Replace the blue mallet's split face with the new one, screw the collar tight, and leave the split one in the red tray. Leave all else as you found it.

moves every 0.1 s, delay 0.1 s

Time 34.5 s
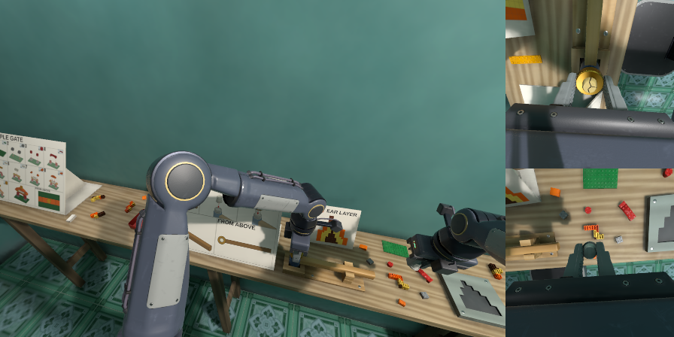C537 R611638325506597525597500475018e585541246 L534653341500600500494500400039e470557316

L499499499499444500500
L499500499500444500500
L499500499499444500500
L499500499499444500500
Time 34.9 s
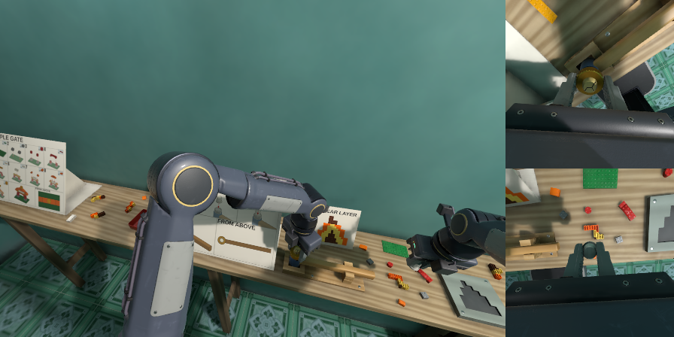C537 R611638325506597525597500475018e585541246 L534653341500600500576500436039e474554311

L499500499499444500500
L499500499500443500500
L499499500500444500500
L499500500500445500500
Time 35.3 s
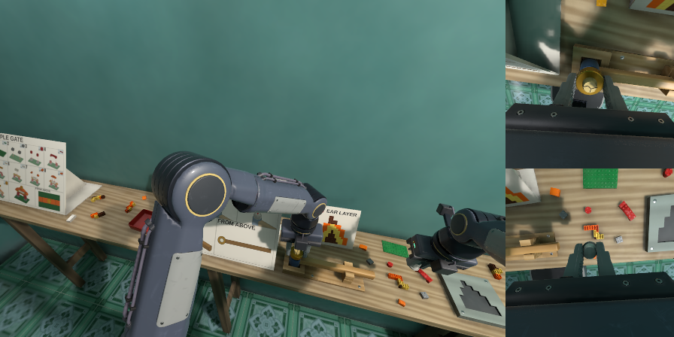C537 R611638325506597525597500475018e585541247 L534652341500600500600500504039e479551305

L499500500500444500500
L499500500500445500500
L499500500500444500500
L499500499500444500500
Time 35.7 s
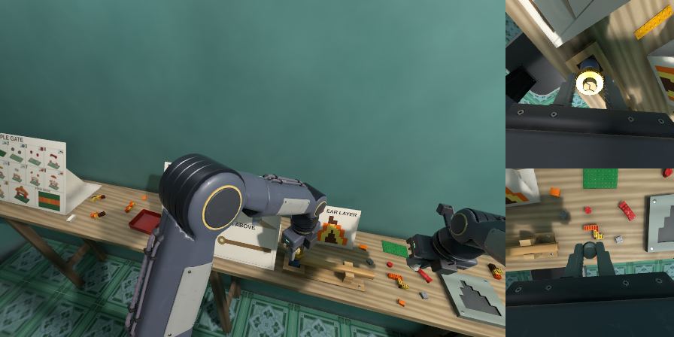C537 R611638325506597525597500475018e585541247 L535652341500600499565500576039e485550300

L499500499500443500500
L499500499500446500500e512500488
L499500499500450500500
L499499499500457500500
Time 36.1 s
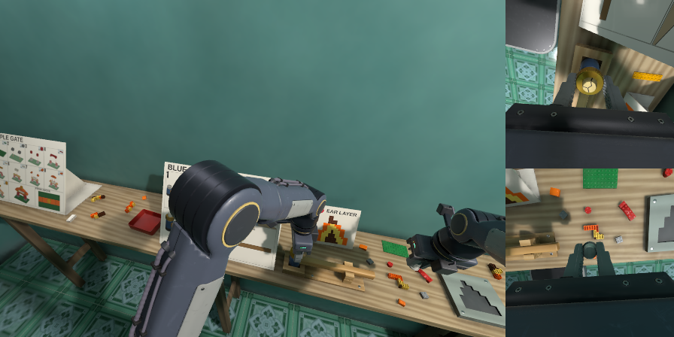C537 R611638325506597525597500475018e585541246 L535652341501600500490500599039e490549294

L498496499500475500500
L499492500500491500500
L499490500
L499491499
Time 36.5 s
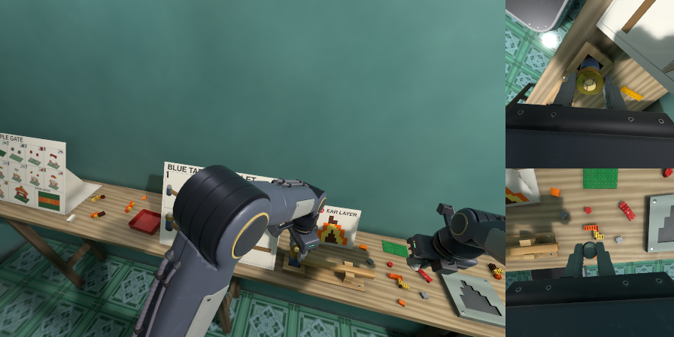C537 R611638325506597525597500475018e585541246 L535650341501600500468501595039e491548291

L499494499
hold
hold
hold
L499494499
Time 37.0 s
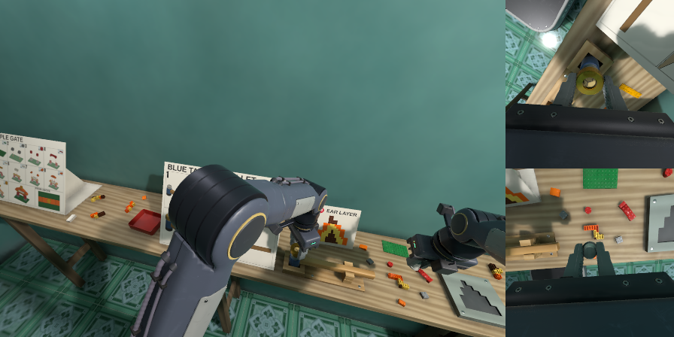C537 R611638325506597525597500475018e585541246 L535649341500600500468500595039e491548291

L499489500500502500500
L503484501500510500500
L508483503500520500500
L511489505500528500500
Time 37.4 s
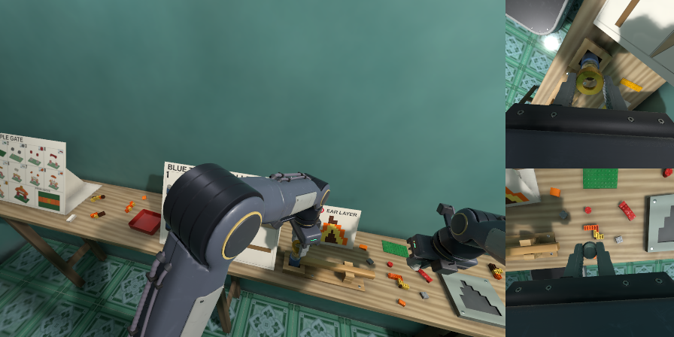C537 R611638325506597525597500475018e585541246 L537642342500600500488500599039e489547291

L513498505500533500500
L514502505500534499500
L515502506500535499500
L514502506501534499500
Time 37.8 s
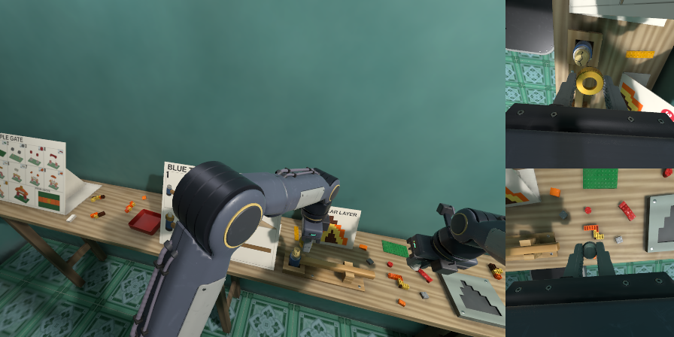C537 R611638325506597525597500475018e585541246 L543643345500600499532501595039e490551297

L514502505501535499500
L514502505500535500500
L513502506500535500500
L513502505500534499500
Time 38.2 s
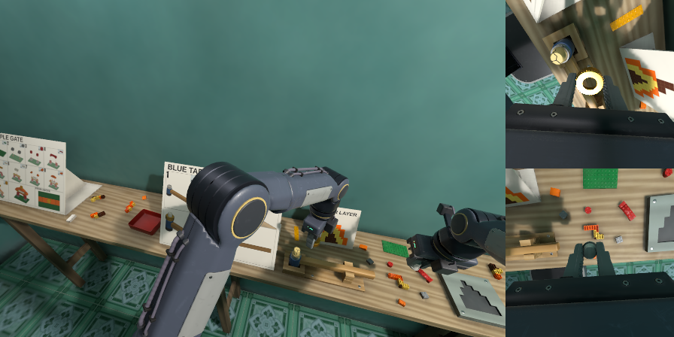C537 R611638325506597525597500475018e585541246 L550644348500600500580500561039e492555303

L514502505500534499500
L514502506501535500500
L514503505501535500500
L513507505500534499500
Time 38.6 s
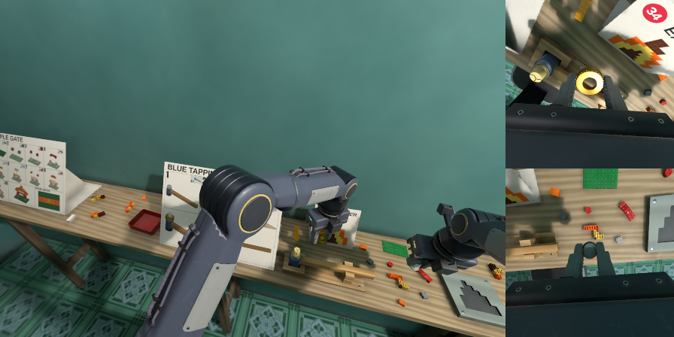C537 R611638325506597525597500475018e585541246 L556646350500600500598500519039e495560308

L513514505500533500500
L510526504500527500500
L508535502500520499500
L503536501501510499500
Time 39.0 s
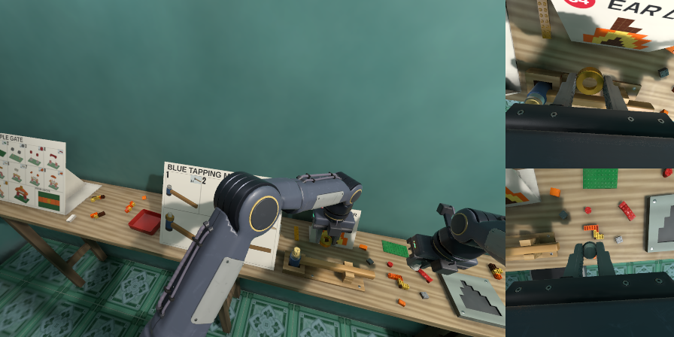C537 R611638325506597525597500475018e585541246 L560656352500600499598500478039e499568313

L500532500
L499524500
L499517499500500500500
L499510499
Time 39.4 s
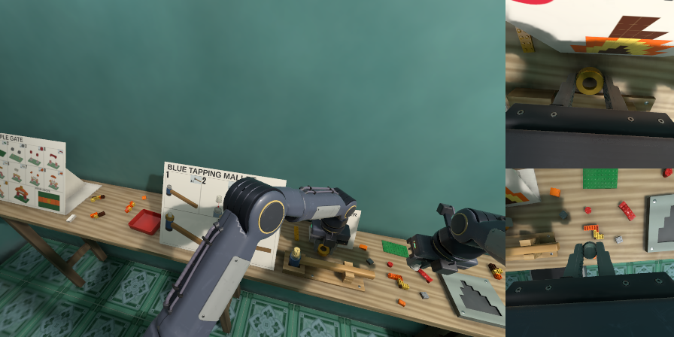C537 R611638325506597525597500475018e585541246 L561668352500600500597500476039e501572315

L499508499500500500517
L499504500
hold
hold
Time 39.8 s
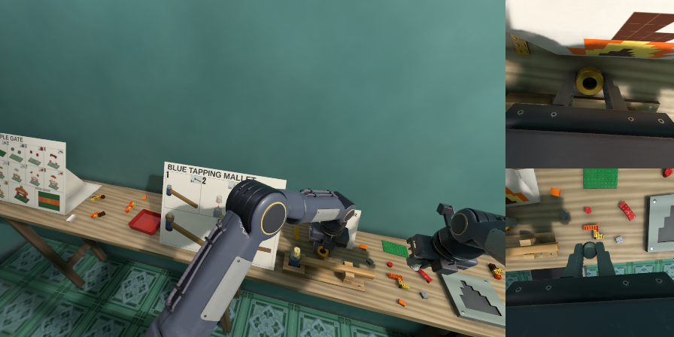C537 R611638325506597525597500475018e585541246 L561670352500600500597500476039e502574316

hold
hold
L499498499
L499494499
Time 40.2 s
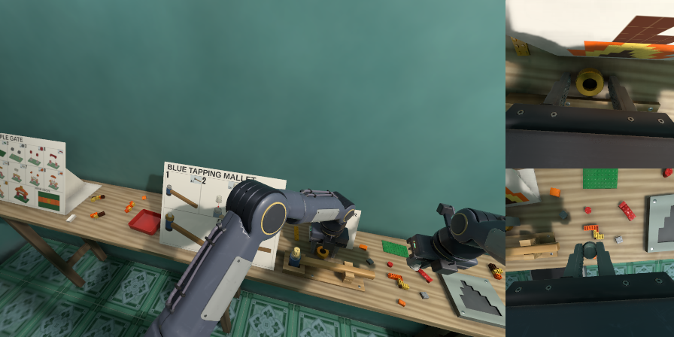C537 R611638325506597525597500475018e585541246 L561670352500600500597500476056e502574316

L499489499
L499480499
L499471499
L497461499
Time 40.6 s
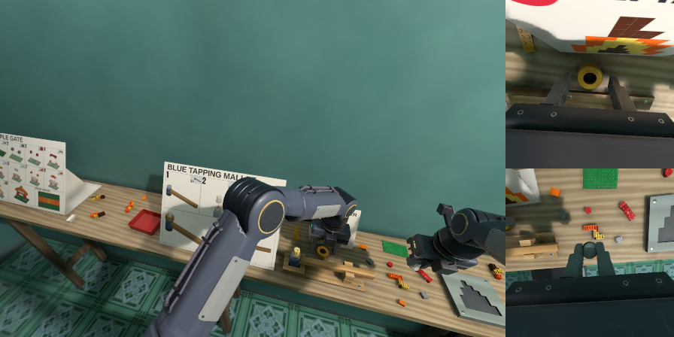C537 R611638325506597525597500475018e585541246 L561662352500600500597500476056e500570314

L494454498500500500484
L482455492e477476492
L469462487
L458475484
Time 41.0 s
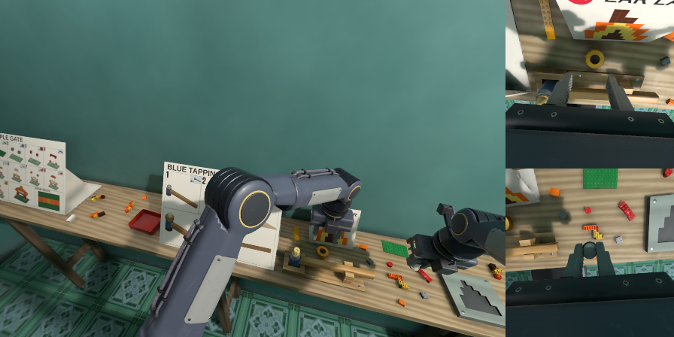C537 R611638325506597525597500475018e585541246 L554644349501600500597499476040e490559310

L456487481
L460493483
L469495487
L478497491
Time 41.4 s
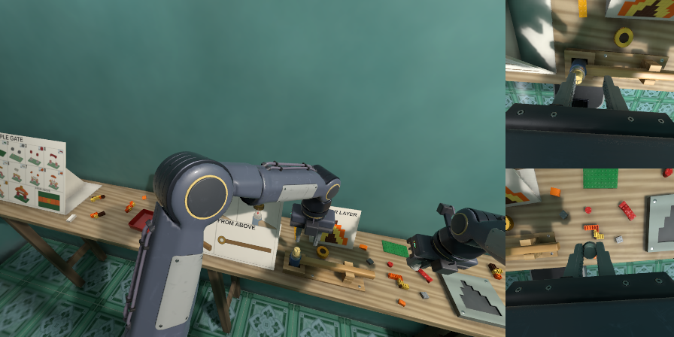C537 R611638325506597525597500475018e585541246 L537640342501600500597499476040e477550304

L486498494
L493499497
hold
hold
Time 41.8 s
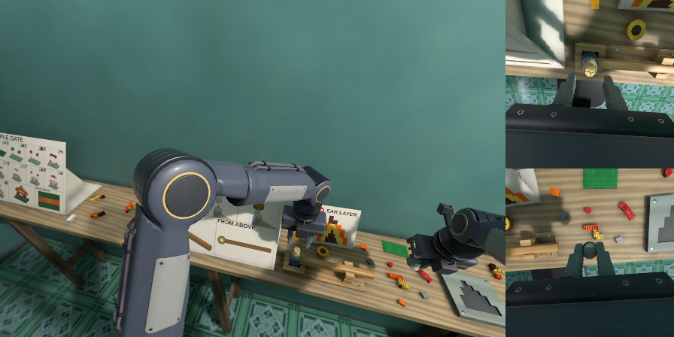C537 R611638325506597525597500475018e585541246 L534639341500600500597500476040e474548303

hold
L500503499
L500507499
L499513499
L499516500
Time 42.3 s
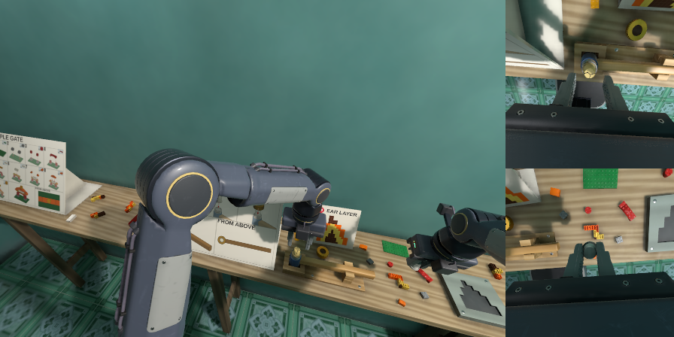C537 R611638325506597525597500475018e585541246 L535644341500600500597500476040e475549304

L499518499
L499517499
L499513499
L499509500500500500460
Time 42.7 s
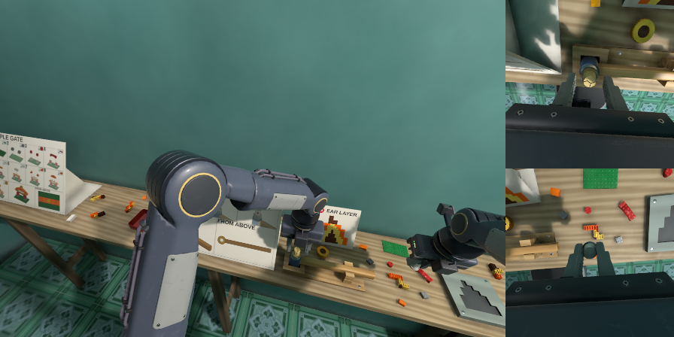C537 R611638325506597525597500475018e585541246 L535650341500600500597500476040e477551306

L499505499
hold
hold
hold
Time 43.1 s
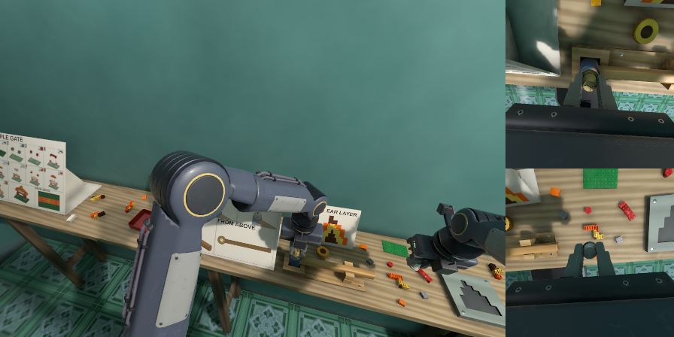C537 R611638325506597525597500475018e585541246 L535651341500600500597500476019e478551306

L499499500
L499498500
R495499501 L499494500
R489500502 L499488499
R480500505 L496478499
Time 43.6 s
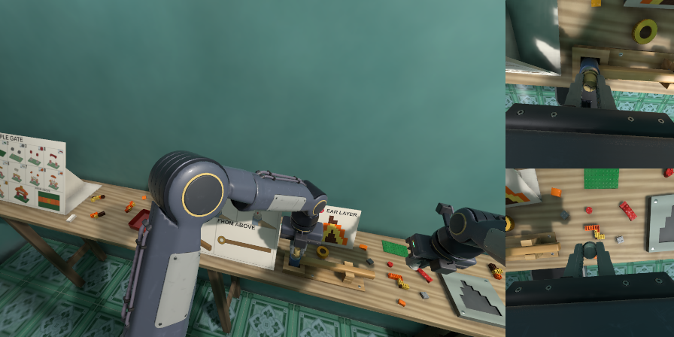C537 R609638326506597525597500475018e584541246 L535649341500600500597500476018e477550306

R471500507 L491472498
R460500511 L477475496
R452501513 L462483495
R447501515 L448490494
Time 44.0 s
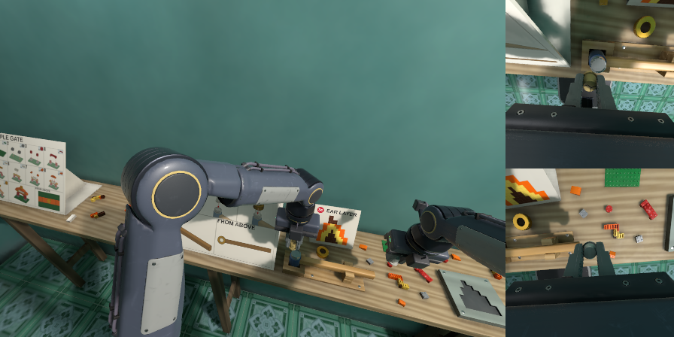C537 R590639331507597525597500475018e582541249 L523639340501600500597499476018e467545300

R446502515 L441494493
R444502515500499500500 L438496495
R444502515 L437497499
R445502515e476500523 L438499503
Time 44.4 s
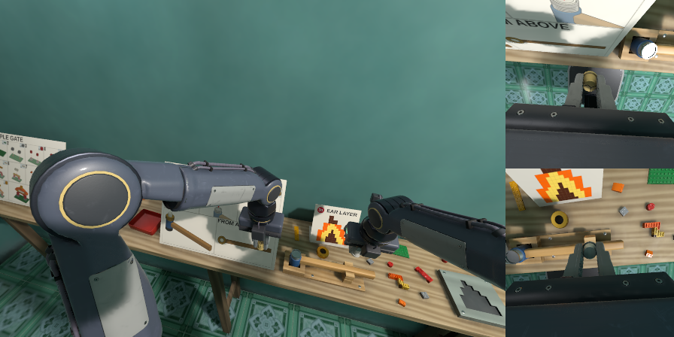C537 R567640338507597525597499476018e576540257 L496637339501600500597499476018e449541291

R445502515 L438500506
R448501515 L439500510
R450502514 L439500513
R458501511 L440501515
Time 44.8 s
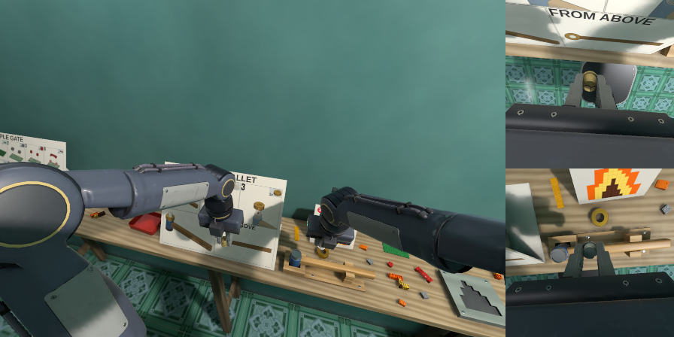C537 R547641344507597525597499476018e565541267 L474638343501600500597499476018e438541284

R466501509 L439501515
R478500506 L440501514
R487500503 L441501515
R495500500 L441501515
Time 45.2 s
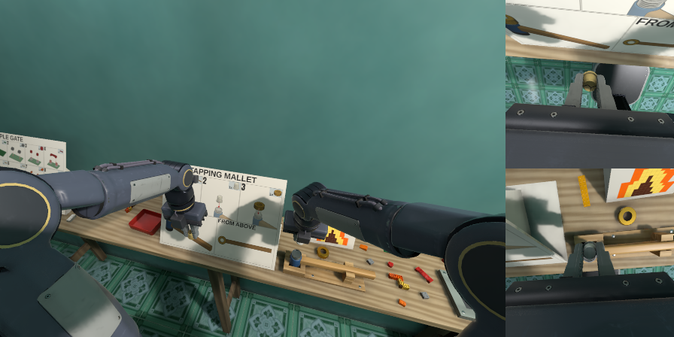C537 R537641347507597525597499476018e559543271 L448639349501600499597499476018e434541282

L441501515
R500499499 L440501515
L441502517
L445505523
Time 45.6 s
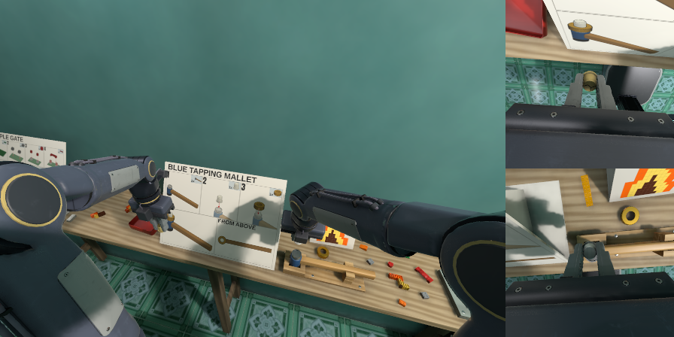C537 R536641347507597525597500476018e558543271 L419640358501600499597499476018e432544288

L449508531
L457511539
L467513542
L477513540
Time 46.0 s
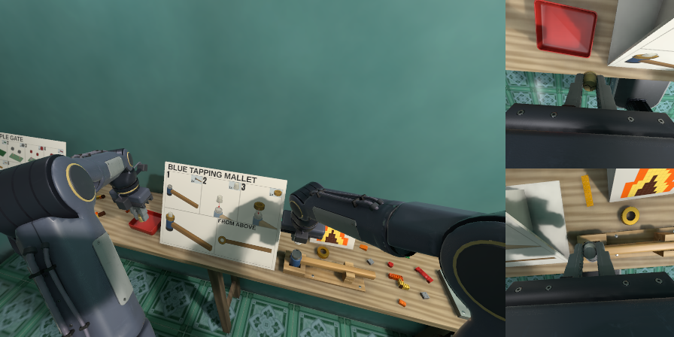C537 R536641347507597525597500476018e559543271 L403644372501600499597499476018e429554306

L484511534
L491507523
L496504513
L499501505
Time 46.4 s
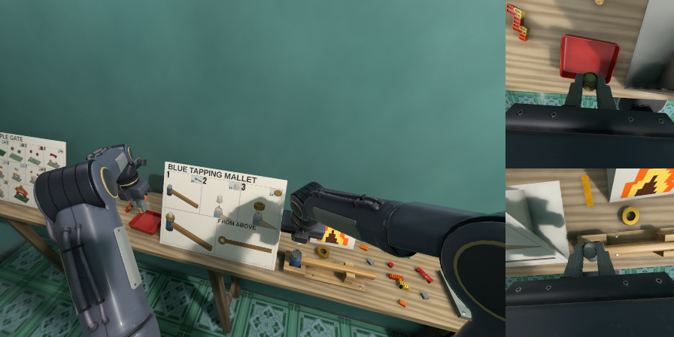C537 R536641347507597525597500476018e559543271 L397648383500600499597499476018e427563315

hold
hold
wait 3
R502500499 L502498500
R503500499 L503498500
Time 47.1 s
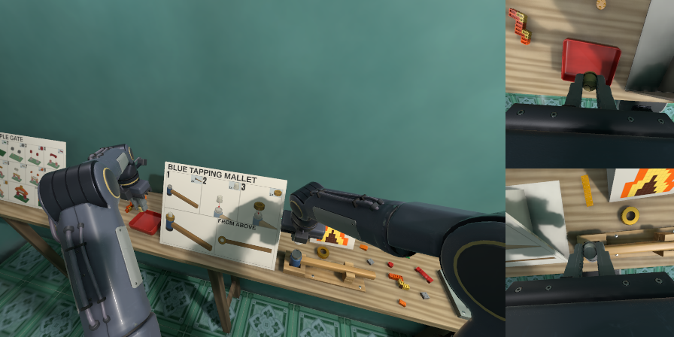C537 R537641347507597525597500476018e559543271 L397648384500600500597500476018e427563316

hold
hold
hold
R500503495
R499507491
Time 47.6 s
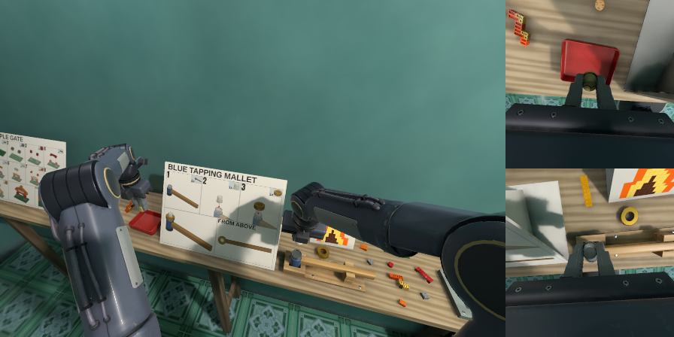C537 R537642347507597525597500476018e559543271 L398648384500600500597500476018e427563316

R498510488
R497512487
R498511491
R500509495
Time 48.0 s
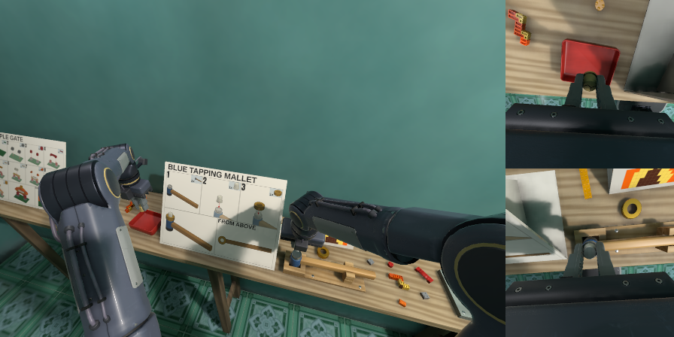C537 R536646342507597525597499476018e557542270 L398648384500600500597500476018e427563316

R501508498
R501507498
R501506499
R501505499
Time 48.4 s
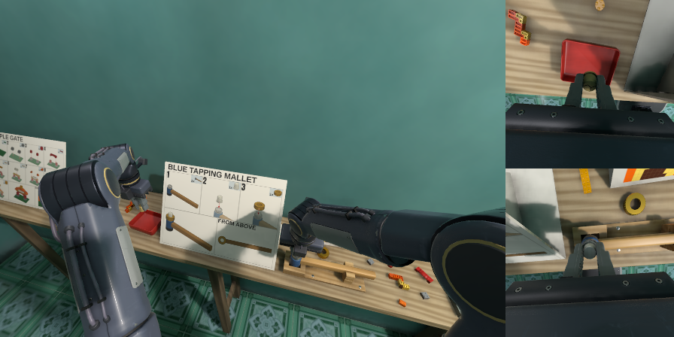C537 R536650342507597525597500476018e556543272 L398648384500600500597500476018e427563316

R501503499
hold
hold
R500502499500500500521
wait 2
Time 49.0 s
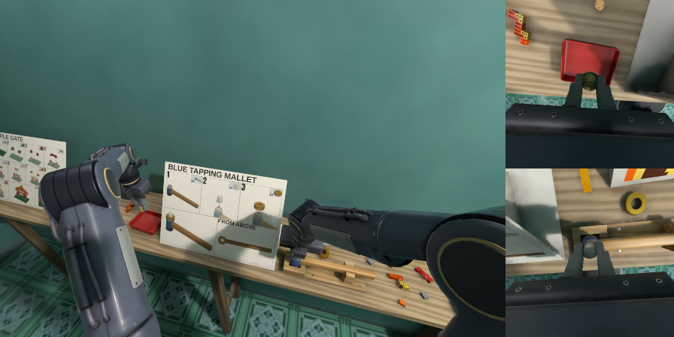C537 R536651342507596526597500476018e556543272 L398648384500600500597500476018e427563316

hold
hold
hold
R501496498
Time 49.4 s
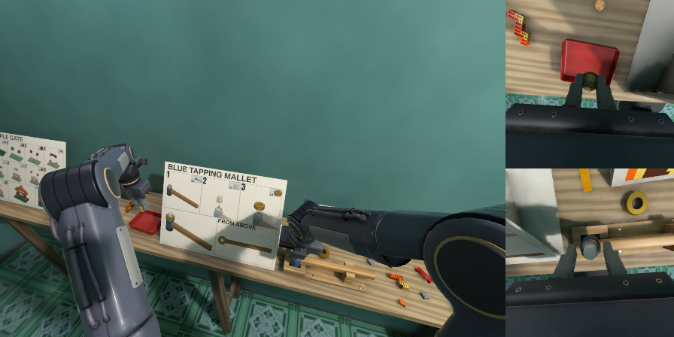C537 R536651342507597525597500476039e556543273 L398648384500600500597500476018e427563316

R501491499
R503483500499500501500
R507474502498500501500
R520478506495500501516
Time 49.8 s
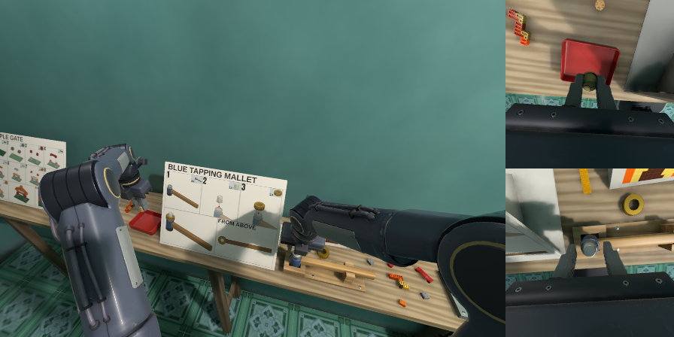C537 R537645342506597524597500476039e559542270 L398648384500600500597500476018e427563316

R536492512490500502500
R548505518487501504500
R552512519486501504500
R542519514489500503500
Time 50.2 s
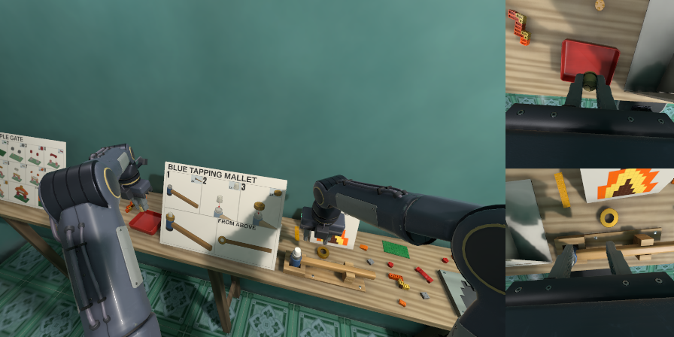C537 R557646350501600505597500475055e568547278 L398648384500600500597500476018e427563316

R525528508493500502500
R511529503
R504521500
R501510499
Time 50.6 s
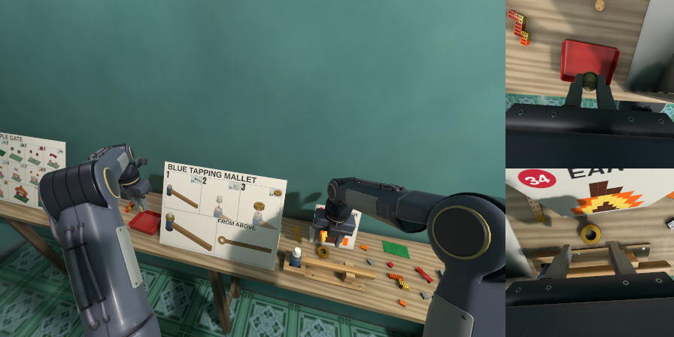C537 R562656351500600500597500475055e571553286 L398648384500600500597500476018e427563316

R500503499
hold
hold
hold
R501504499
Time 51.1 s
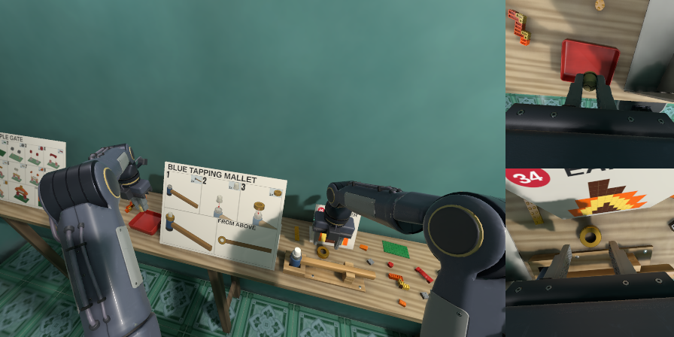C537 R561657352500600500597500475055e570554287 L398648384500600500597500476018e427563316

R502509499
R502514499
R502518500
R501519499499500500500
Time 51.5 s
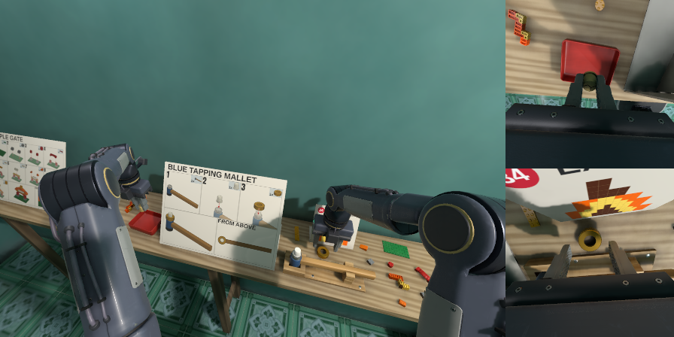C537 R562663352500600500597500475055e570556290 L398648384500600500597500476018e427563316

R501518499
R501514499
R501510499501500500460
R500505499501500500460
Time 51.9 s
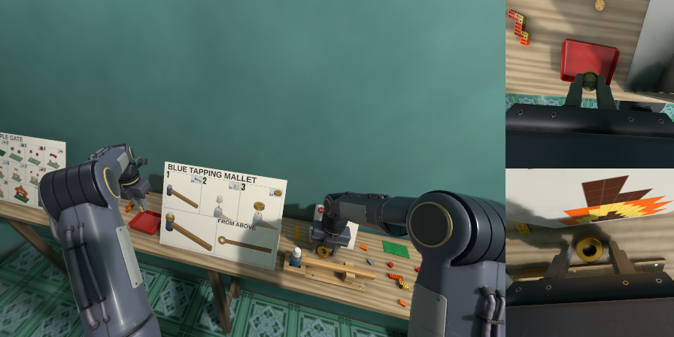C537 R562669352500600500597500475055e570559293 L398648384500600500597500476018e427563316

R500501499500500500460
hold
R501499499500500500460
hold
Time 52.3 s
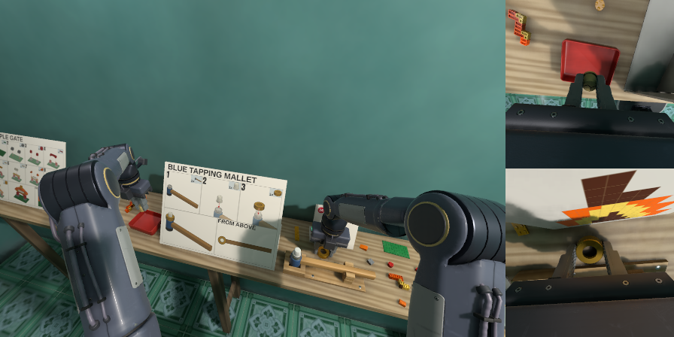C537 R562670352500600499597500475039e570559293 L398648384500600500597500476018e427563316

hold
R500494499
R500487499
R500476499
R501466499
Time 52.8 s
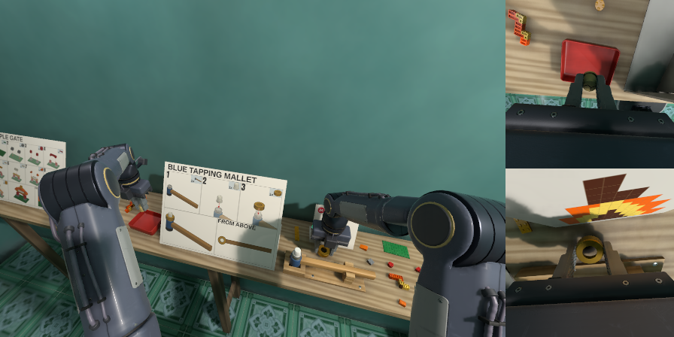C537 R562665352500600500597500475039e570557291 L398648384500600499597500476018e427563316

R500456499500498500500
R499452498500494500500
R496457497500484500500
R493469495500474500500
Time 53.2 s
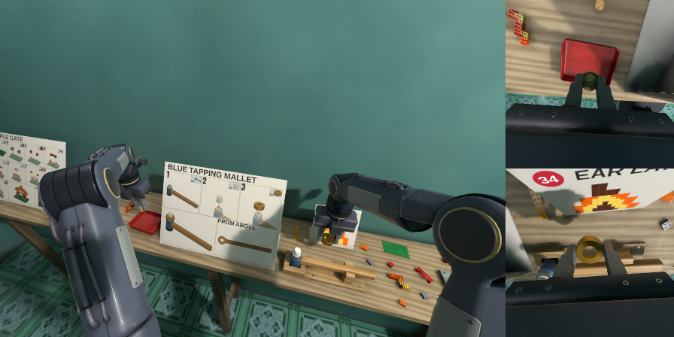C537 R561644351500600500600500492039e571551282 L398648384500600500597500476018e427563316

R491482494500468500500
R491491493500467500500
R491496493500466500500
R490498493500465500500
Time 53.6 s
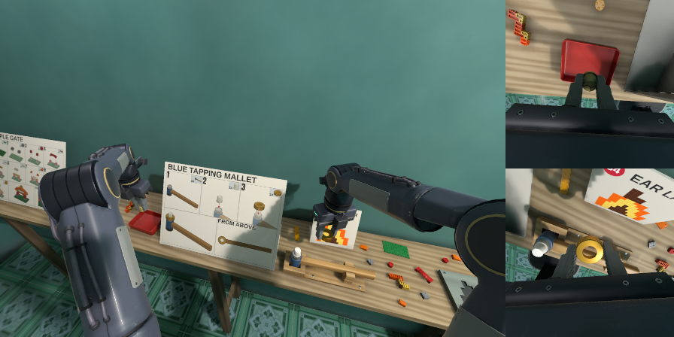C537 R557641349500600500594500535039e574549279 L398648384500600500597500476018e427563316

R490499492500464500500
R491499493500466500500
R490499493500466500500
R490499493500465500500
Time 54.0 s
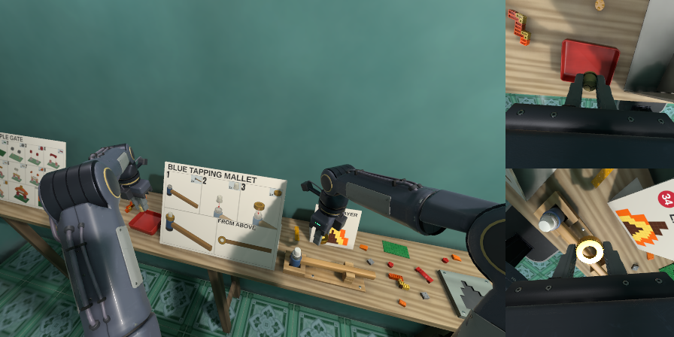C537 R552641346501600500563500578039e576549279 L398648384500600500597500476018e427563316

R490499493500465501500
R491499493500465500500
R491499492500465500500
R490499493500465500500
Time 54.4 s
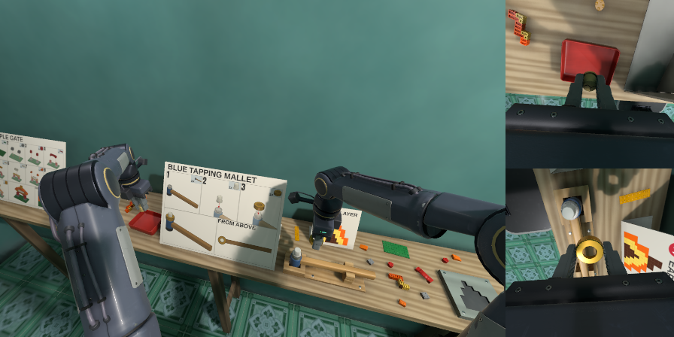C537 R548641344500600500515500599039e578550278 L398648384500600500597500476018e427563316

R490499493500465500500
R491499493500464500500
R491498493500465500500
R490498493500466500500
